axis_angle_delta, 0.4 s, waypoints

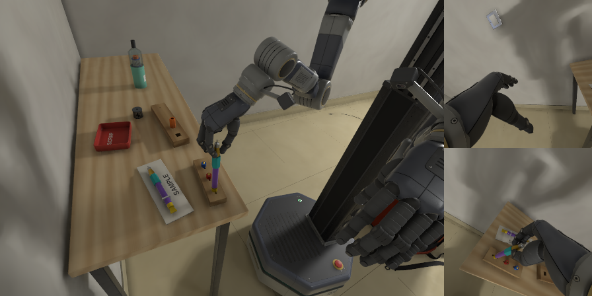R 512 61 955, 3 2 -100, 99 13 3, 8, tips 15 36 124, 24 58 125, 5 60 125, -10 42 56, -22 42 51. L 377 331 1044, 34 -7 -94, -78 -58 -24, 96, tips 15 12 123, 21 -106 124, 4 -106 125, -13 -107 122, -28 -104 102. Base. Camera 629 454 1323, -23 -71 -66, -97 25 7

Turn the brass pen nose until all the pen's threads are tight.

right position: 0.1 0.1 -0.2; rotation: -0.01 0.00 -1.00 49.2; gripper: 0.0; thumb: 0.1 1.3 -0.5; index: -0.1 -0.7 -0.2; middle: 0.0 -0.8 -0.3; ring: 0.0 -0.1 0.0; little: 0.0 0.0 0.0
left position: 0.0 0.1 0.0
base: 0.0 0.0 0.0
